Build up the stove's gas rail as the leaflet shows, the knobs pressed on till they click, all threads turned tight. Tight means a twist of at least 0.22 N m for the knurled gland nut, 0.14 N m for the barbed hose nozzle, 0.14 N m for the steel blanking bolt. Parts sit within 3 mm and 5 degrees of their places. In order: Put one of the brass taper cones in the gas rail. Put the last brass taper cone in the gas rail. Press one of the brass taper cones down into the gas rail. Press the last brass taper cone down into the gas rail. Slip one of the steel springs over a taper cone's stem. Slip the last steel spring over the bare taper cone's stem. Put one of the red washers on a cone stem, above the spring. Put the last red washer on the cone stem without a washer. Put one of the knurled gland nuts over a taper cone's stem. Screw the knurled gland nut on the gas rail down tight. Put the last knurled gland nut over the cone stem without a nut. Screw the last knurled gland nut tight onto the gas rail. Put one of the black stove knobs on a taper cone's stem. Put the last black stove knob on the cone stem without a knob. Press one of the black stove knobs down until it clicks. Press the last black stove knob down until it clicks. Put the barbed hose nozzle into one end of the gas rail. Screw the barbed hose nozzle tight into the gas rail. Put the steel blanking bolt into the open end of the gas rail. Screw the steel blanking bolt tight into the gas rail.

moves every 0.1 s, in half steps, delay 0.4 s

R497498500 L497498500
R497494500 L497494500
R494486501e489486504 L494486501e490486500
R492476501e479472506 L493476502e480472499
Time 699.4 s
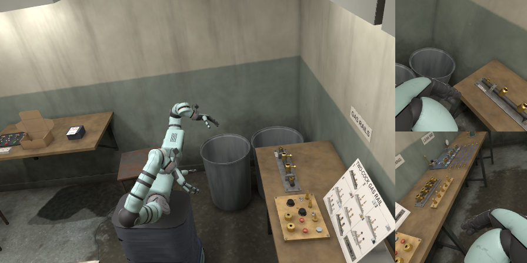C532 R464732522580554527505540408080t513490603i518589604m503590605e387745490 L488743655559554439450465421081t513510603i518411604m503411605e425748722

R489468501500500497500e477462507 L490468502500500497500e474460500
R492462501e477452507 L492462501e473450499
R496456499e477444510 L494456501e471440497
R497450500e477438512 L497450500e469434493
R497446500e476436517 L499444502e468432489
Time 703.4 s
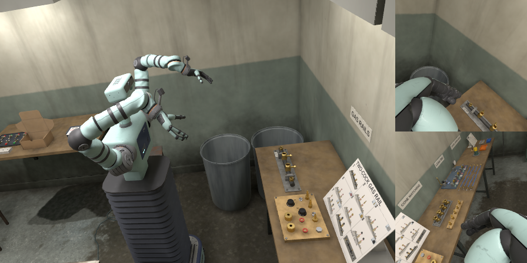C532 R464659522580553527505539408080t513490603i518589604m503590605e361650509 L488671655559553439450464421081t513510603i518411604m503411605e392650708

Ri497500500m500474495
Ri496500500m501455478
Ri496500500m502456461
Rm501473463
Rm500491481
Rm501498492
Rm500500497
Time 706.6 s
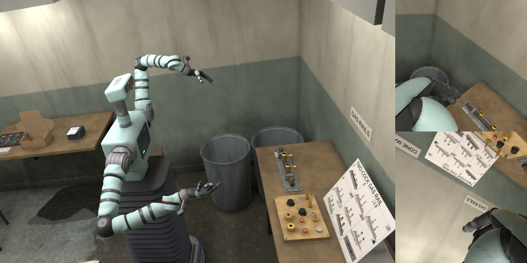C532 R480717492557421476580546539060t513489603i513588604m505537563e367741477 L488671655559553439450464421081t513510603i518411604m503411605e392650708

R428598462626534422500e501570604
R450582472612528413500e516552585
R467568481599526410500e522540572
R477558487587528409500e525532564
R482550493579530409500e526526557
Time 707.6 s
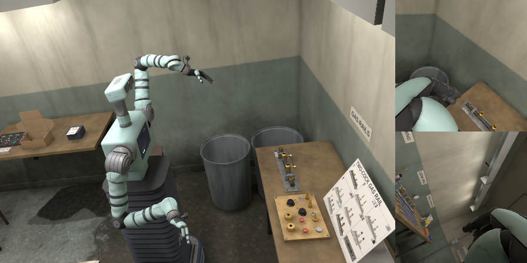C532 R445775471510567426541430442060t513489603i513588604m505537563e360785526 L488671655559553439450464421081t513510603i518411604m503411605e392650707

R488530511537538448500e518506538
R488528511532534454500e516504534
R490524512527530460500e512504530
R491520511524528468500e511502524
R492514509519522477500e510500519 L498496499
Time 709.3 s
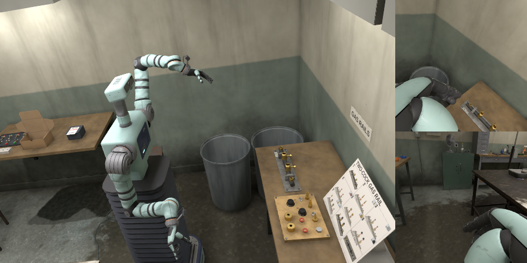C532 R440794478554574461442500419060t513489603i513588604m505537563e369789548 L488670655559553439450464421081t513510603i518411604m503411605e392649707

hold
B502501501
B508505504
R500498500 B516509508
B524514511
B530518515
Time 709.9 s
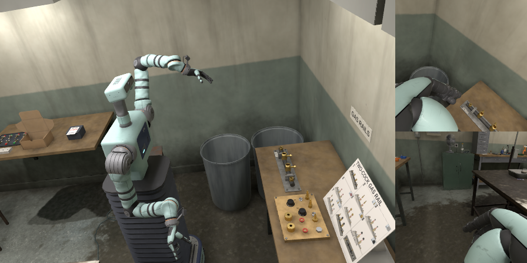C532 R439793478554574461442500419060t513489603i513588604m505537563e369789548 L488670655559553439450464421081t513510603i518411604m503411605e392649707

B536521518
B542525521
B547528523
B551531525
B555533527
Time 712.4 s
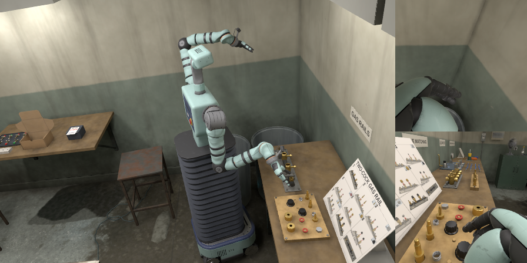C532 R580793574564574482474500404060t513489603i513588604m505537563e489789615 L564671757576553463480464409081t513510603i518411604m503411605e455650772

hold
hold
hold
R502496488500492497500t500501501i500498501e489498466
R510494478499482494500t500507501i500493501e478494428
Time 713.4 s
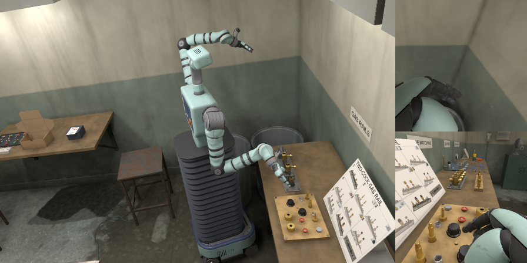C532 R581793571567573486480500402058t513491604i513585605m505537563e487788607 L564671756576553463480464409081t513510603i518411604m503411605e455649772

R526528467502470488500t500508499i500490500
R519528480502478491500t500510500i500495500
R510524490501486496500t500511500i500497500
R505512497t500504500i500494499e501490483
R503500500500498500500t501518497i502479494m500500498e500494490
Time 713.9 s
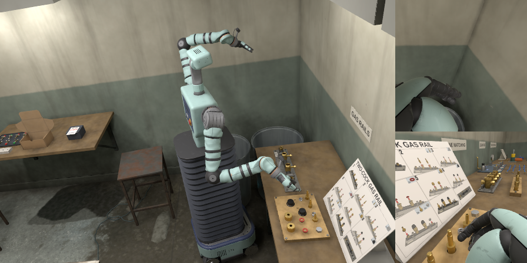C532 R588798560574567508511500401034t513505605i513566606m505537563e480780582 L563670756576553463480464409081t513510603i518411604m503411605e455649772

Rt500502500i499500500m500499500
Rt500509499i500495499m500500499
R499498502t499496501i499511502m500500501
hold
R500498503
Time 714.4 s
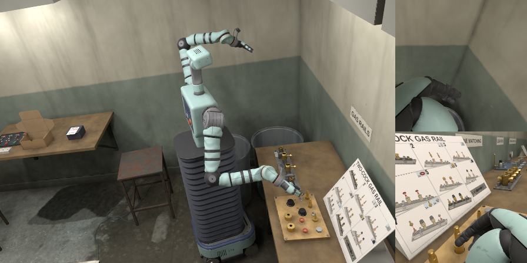C532 R592803558575564517523500403015t513518604i513554604m505537562e479776575 L564670756576553463480464409081t513510603i518411604m503411605e455649772

R499498504
hold
hold
hold
R513508503
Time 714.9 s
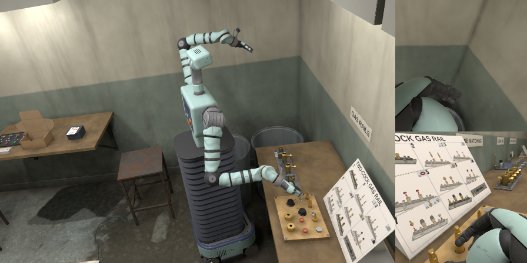C532 R592803558575564518523500403015t513520604i513558605m505537563e479776575 L564670756576553463480464409081t513510603i518411604m503411605e455649772

R527518504
R532520505
R529520506
R523518506
R518512507
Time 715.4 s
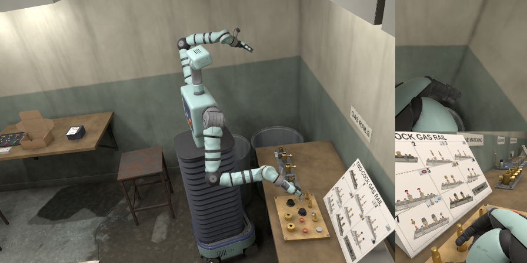C532 R593805559575564518523500403016t512519604i513559605m505537563e480776576 L563670756576553463480464409081t513510603i518411604m503411605e455649772

R509504505
R502500501
hold
hold
hold
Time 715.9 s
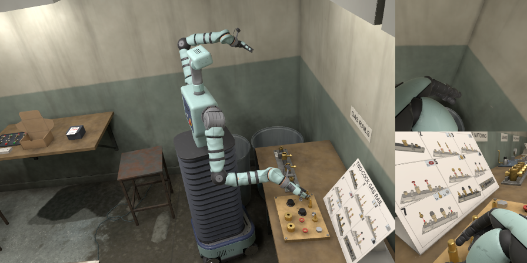C532 R600810560575564518523500403016t512519604i513559605m505537563e488779579 L564670756576553463480464409081t513510603i518411604m503411605e455649772

hold
R500496500
R500496497
R498496499
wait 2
Rt500503500i500499500
Rt500506500i500497500
hold
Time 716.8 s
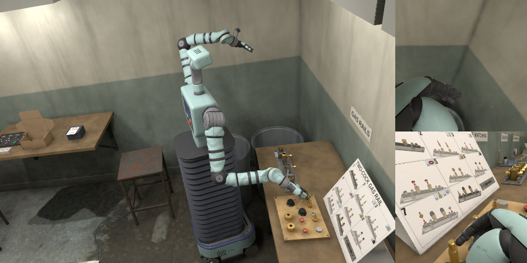C532 R600810560575564518523500403016t512519604i513559605m505537563e488779579 L564670756576553463480464409081t513510603i518411604m503411605e455649772

Rt500505500i500497500
Rt500504500i500497500
Rt500504500i500497500
Rt500504500i500497500
Rt500504500i500496500
Rt500505500
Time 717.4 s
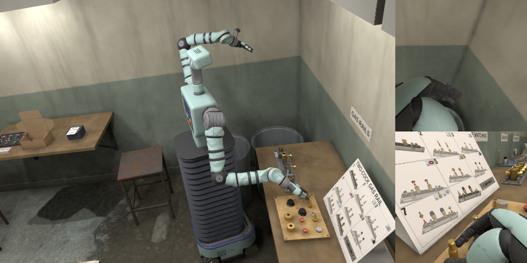C532 R600810560575564518523500403008t513525604i513556605m505537563e488779579 L564670756576553463480464409081t513510603i518411604m503411605e455649772

Rt500505500i500496500
Rt500501500i499500500
Rt500504498i500496499m500500499
Rt500508496i501492497m500500497
Rt501511496i502490497
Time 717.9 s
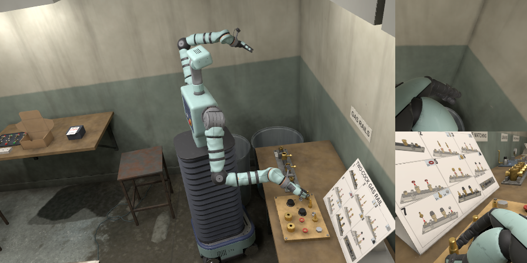C532 R600810560575564518523500403002t513530605i513552605m505537563e488779579 L564670756576553463480464409081t513510603i518411604m503411605e455649772

R500494500m500500497
R500484500m500500497
R500472500i501490497e499492486
R499464502m500500497
R497456507
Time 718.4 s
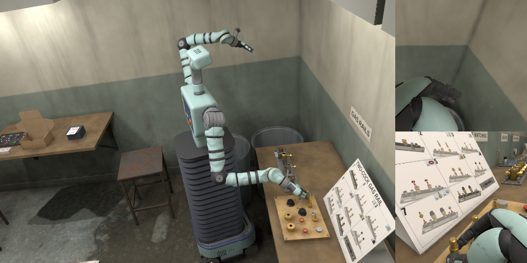C532 R600810560575564518523500403000t513531604i513551605m505537560e488779579 L564670756576553463480464409081t513510603i518411604m503411605e455649772

R495444525
R493436543m500500498
R491438568498500499500e501514524
R489446586e505520538
R489456596m500500498e508526553
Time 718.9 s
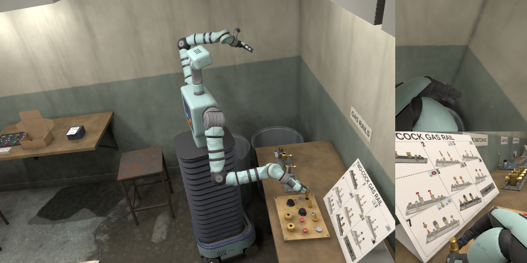C532 R600801561575564518523500403000t512532604i513551605m505537556e488778576 L564670756576553463480464409081t513510603i518411604m503411605e455649772

R489464602e511528563
R488472604e510526570
R488478604e510522567
R488482604e514512543
R487486605e519506524
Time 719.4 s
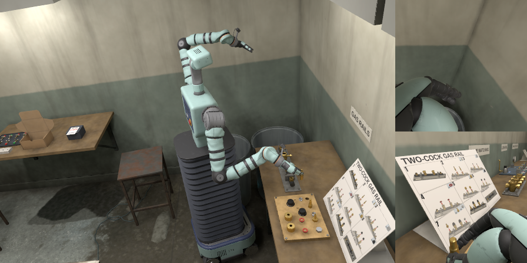C532 R597788582575564517522499403000t512532604i513551605m505537554e489782585 L564670756576553463480464409081t513510603i518411604m503411605e455649772

R485490604e519508536
R486494602e513510560
R488496604e509508569
R488500604e505504566
R487506592e503502557
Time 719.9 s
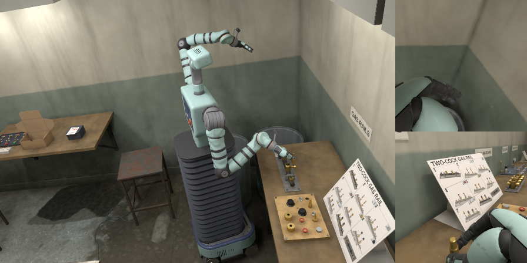C532 R594783611575564517522499403000t512532604i513551605m505537553e493787600 L564670756576553463480464409081t513510603i518411604m503411605e455649772

R489510576e500500544
R491514552
R494516529
R497510510
hold
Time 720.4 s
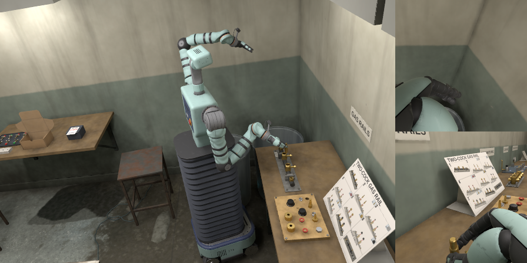C532 R590784638575564517522499403000t512532604i513551605m505537553e495789617 L564671756576553463480464409081t513510603i518411604m503411605e456649772

hold
hold
hold
hold
hold
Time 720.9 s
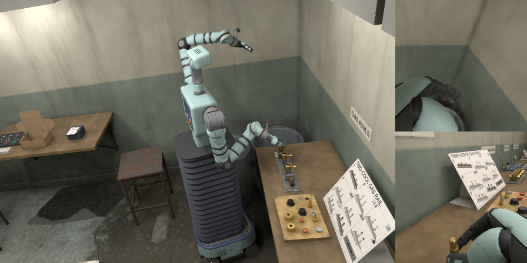C532 R589787644575564517523499403000t512532604i513551605m505537553e495789621 L564671756576553463480464409081t513510603i518411604m503411605e455649772

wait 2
R497506500498500499500
R496514502494500498500
R496516502
R497516500497498497500
R498516499
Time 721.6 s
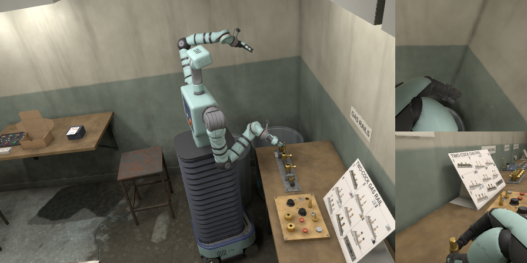C532 R589787644575564517523499403000t512532604i513551605m505537553e495789621 L564671756576553463480464409081t513510603i518411604m503411605e455649772

R498516499500500500500
R498516499
R498516499
R498516499e503502490
R498514499
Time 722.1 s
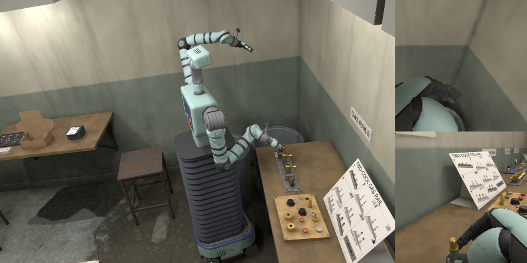C532 R589792645576563515523495403000t512532604i513551605m505537553e493789619 L564671756576553463480464409081t513510603i518411604m503411605e455649772

R500506497
hold
hold
R498498499t501507498i501492497m500501500
Rt500502499i500497499m500501500
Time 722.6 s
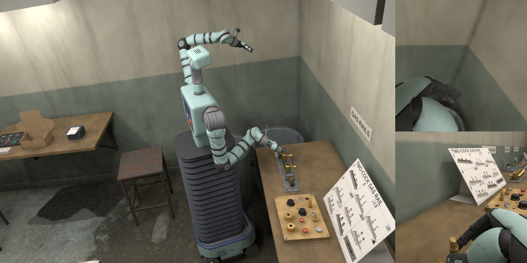C532 R589797645576563515523496403000t512532604i513551605m505537553e493789617 L564671756576553463480464409081t513510603i518411604m503411605e456650772

Rt500499500i500501500m500499500
Rt500499500i500501500m500499500
Rt500498500i500502500
Rt500498500i500502500
Rt500492500i500506500m500500501
Rt500490500i500507500m500500502
Ri500504500m500500507
Ri500502500m500500507
hold
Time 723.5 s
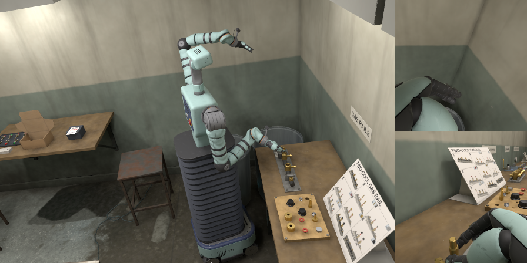C532 R589797645576563515523496403004t512529604i513554605m505537553e493789617 L564671756576553463480464409081t513510603i518411604m503411605e455650772

Rm500500503
R500494497m500500502
R500482497
R498468499
R500456497
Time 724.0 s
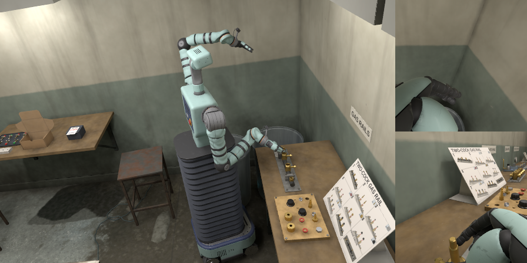C532 R589797645576563515523496403016t512519604i513560605m505537560e493789617 L564671756576553463480464409081t513510603i518411604m503411605e455650772

R499452489
R497460459e500500482
R498470426e493500455
R496482404503502500500e485498439
R495490393e478494428
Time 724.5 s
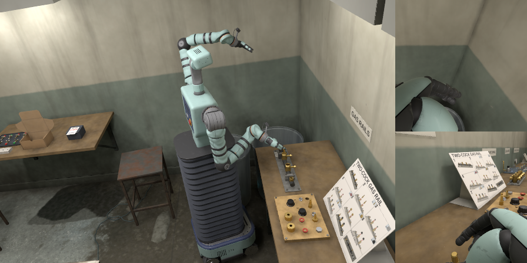C532 R589790644576563515523496403016t512519604i513560605m505536562e493789619 L564671756576553463480464409081t513510603i518411604m503411605e455650772

R496496388e475490423
R497500389e472484423
R497502392e472480423
R496504394e471474422
R497508392503502500500e469468424
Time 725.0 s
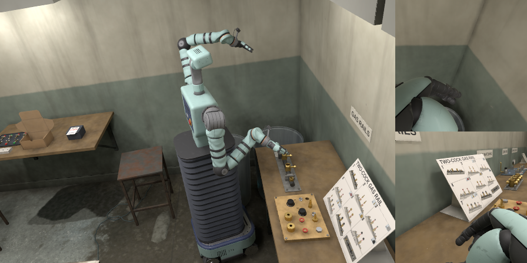C532 R588784621576563516523497403016t512519604i513560605m505536562e491788607 L564670756576553463480464409081t513510603i518411604m503411605e455649772

R497510392e472462426
R497512392e473458429
R497516392e475458436
R499518393e478456441
R501520395e484456446
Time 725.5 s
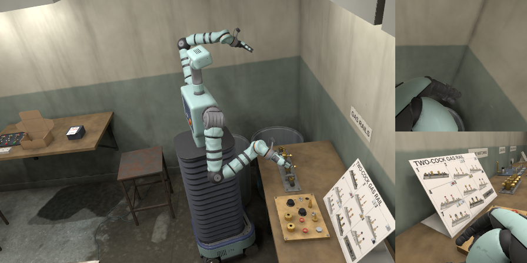C532 R588787592576563517522499403016t512519604i513560605m505536562e483782585 L564670756576553463480464409081t513510603i518411604m503411605e455649772

R502524396502502501500e491458454
R504528400e497464462
R508532414e507474472
R510536431500500500500e514486483
R510532456e515496494
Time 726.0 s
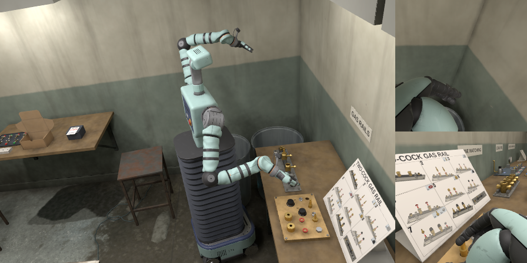C532 R588792562576563517522499403016t512519604i513560605m505536562e477769567 L563670756576553463480464409081t513510603i518411604m503411605e455650772

R508526481e513506503
R505512497e507506503
hold
R499496502
hold
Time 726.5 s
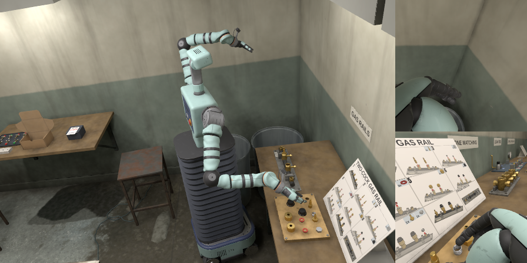C532 R591802543576563517522500403016t512519604i513560605m505536562e479763560 L564670756576553463480464409081t513510603i518411604m503411605e455649772

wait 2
R500498503
hold
R500496503
hold
R499496502
hold
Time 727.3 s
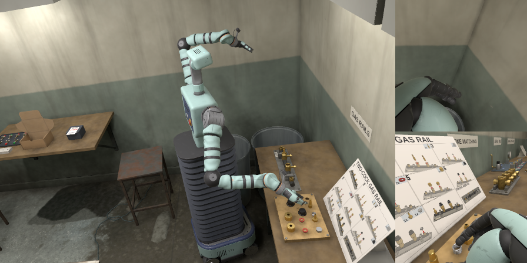C532 R591803543576563517522500402016t512519604i513560605m505536562e480764561 L564670756576553463480464409081t513510603i518411604m503411605e455650772

R506502502
R518512507500502500500
R526520509
R529522508
R528518507
R521514506
R513508506
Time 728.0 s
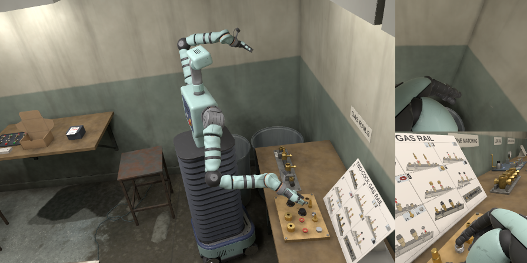C532 R593804543576563517521500402016t512519604i513560605m505536562e482766562 L563670756576553463480464409081t513510603i518411604m503411605e455649772

hold
hold
hold
hold
R500498500t501502500i500497500
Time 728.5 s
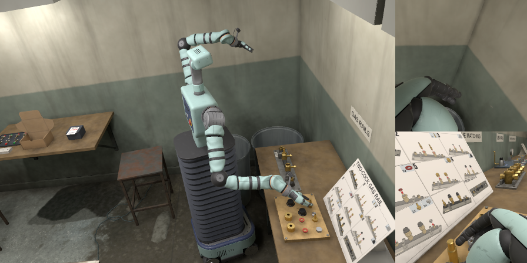C532 R600810545576563516521500402016t512519604i513560605m505536562e489770565 L564670756576553463480464409081t513510603i518411604m503411605e455650772

Rt501505500i500495500
hold
Rt500504500i500495500
Rt500503500i500495500
Rt500503500i500495500
Rt500503500i500495500
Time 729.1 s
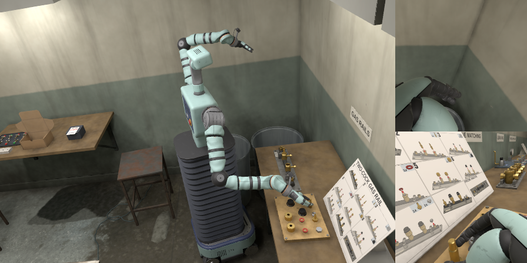C532 R600810545576563516521500402012t513522604i513557605m505536562e489770565 L564670756576553463480464409081t513510603i518411604m503411605e455650772

Rt500504500i501495500
Rt500504500i501494500
Rt500501500i500499500
Rt500503499i500495498
Rt500508497i501491496m500500498
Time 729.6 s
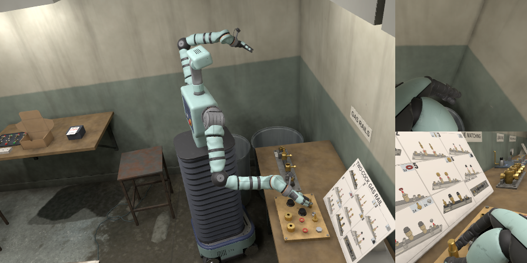C532 R600810545576563516521500402004t513527604i513550606m505536562e489770565 L564670756576553463480464409081t513510603i518411604m503411605e455650772

R499494502t501510496i502489495m500500497
R499484502i502490496
R499472502t502511497m500500497e497486485
R499462502
R498456506m500500497
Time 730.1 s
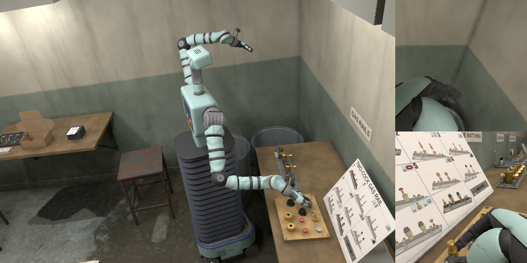C532 R600810545576563516521500402002t513528604i513548605m505537561e489770565 L564670756576553463480464409081t513510603i518411604m503411605e455650772

R495444522
R493434543
R490434566m500500498e492506506
R486442584e496516517
R484454595e500528531
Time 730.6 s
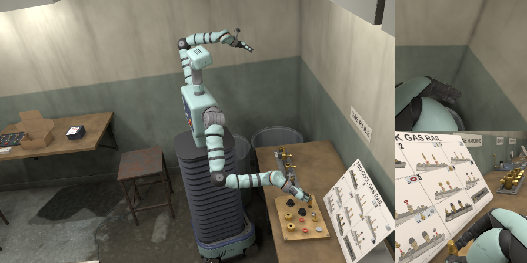C532 R600802546576563516521500402001t513528604i514548605m505537557e488767562 L564670756576553463480464409081t513510603i518411604m503411605e455650772

R485464601m500500498e504536542
R485472604e510540552
R484478605e512542559
R485482607e515540564
R485488607e514538568
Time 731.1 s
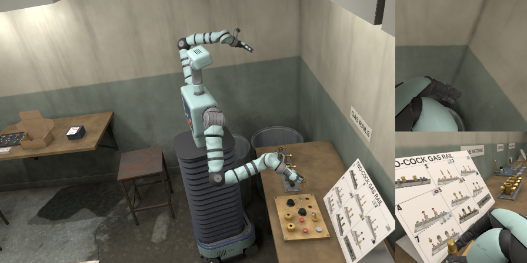C532 R596787567576563516521500402001t513528604i514548605m505537555e486770566 L564670756576553463480464409081t513510603i518411604m503411605e456650772

R484494605e513534570
R484498603e510530570
R485504591e508522563
R488510578e502514551
R491514552e500508531
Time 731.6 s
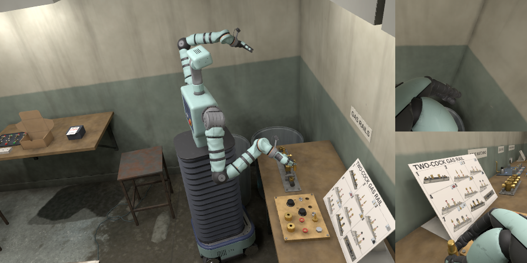C532 R592783595576563516521500402001t513528604i514548605m505537553e489781582 L564670756576553463480464409081t513510603i518411604m503411605e455649772

R494516529
R496510512
R499500502
hold
hold
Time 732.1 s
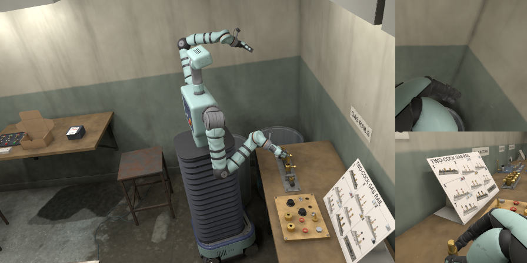C532 R588786616576563516521500402001t513528604i514548605m505537553e490787598 L564671756576553463480464409081t513510603i518411604m503411605e455649772

R498498499
hold
R498502499502500501500
R498510496504500501500
R498516496504500501500
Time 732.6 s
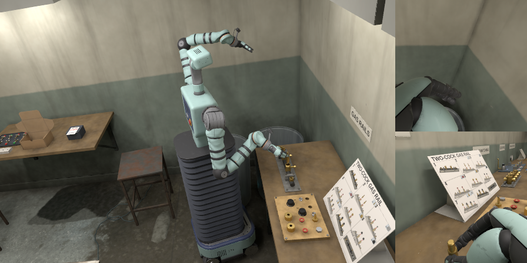C532 R588787617576563516521500402001t513528604i514548605m505537553e490787598 L564670756576553463480464409081t513510603i518411604m503411605e455650772

R500516497503500503500
R500516497
R498514499
R498514499
R498516499t503511497i501491497m500501499
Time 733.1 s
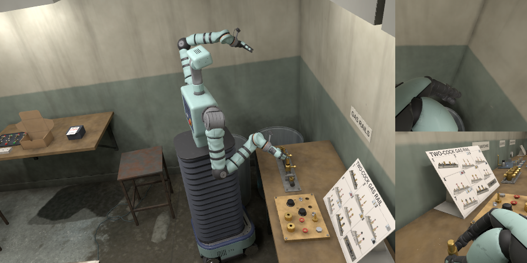C532 R588790616575563518521503402001t513528604i514548605m505537553e489787598 L564670756576553463480464409081t513510603i518411604m503411605e455650772

R497516500e491500505
R497516500e488502511
R500510500e491500508
R500502500e497500503
hold
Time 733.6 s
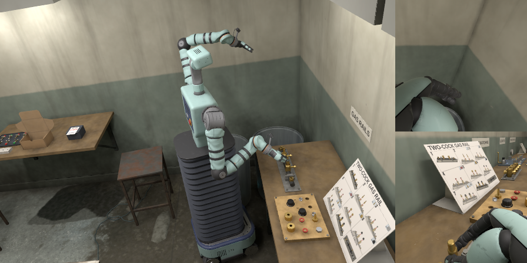C532 R588795616575564518521503402001t514528604i514548605m505537553e488786597 L564670756576553463480464409081t513510603i518411604m503411605e455650772

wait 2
Rt501505498i501495498
R498498499t500501500i500499500
Rt500499500i500501500
Rt500498500i500502500
Ri500502500
Rt501497500i500503500
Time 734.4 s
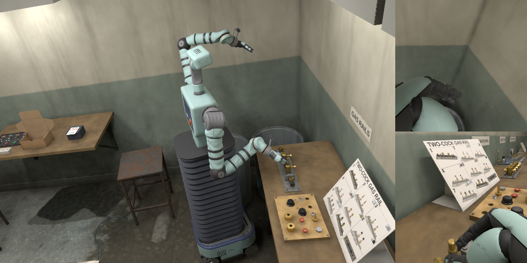C532 R588797616575564518521503402002t514529604i513549605m506538552e486787599 L564670756576553463480464409081t513510603i518411604m503411605e455649772

Rt500492500i499509500m500499504
R500498500t499493500
Rm500499507
Rm500500504
Rm500500505
